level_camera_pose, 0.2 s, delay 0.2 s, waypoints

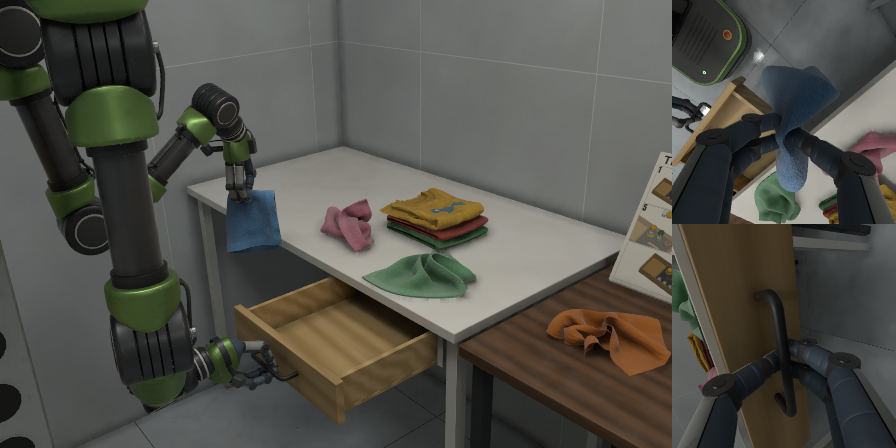R -169 775 1132, 71 52 48, -44 85 -28, 0, tips 0 -4 143, 12 2 144, -12 2 144. L -229 517 1427, 5 100 -1, 27 0 96, 2, tips 0 10 142, 12 -10 144, -12 -9 144. Base. Camera 1479, -2 38 92, 100 5 0
R458694533571552548456585472000t500500500i500500500m500500500 L443629607505600499527500596002t500500500i500500500m500500500 B500500500

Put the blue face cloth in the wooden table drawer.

R454694530571551549456586473001t500518490i500489495m500489495 L443629607505600499528500596000t500485492i500514494m500511495 B499500500
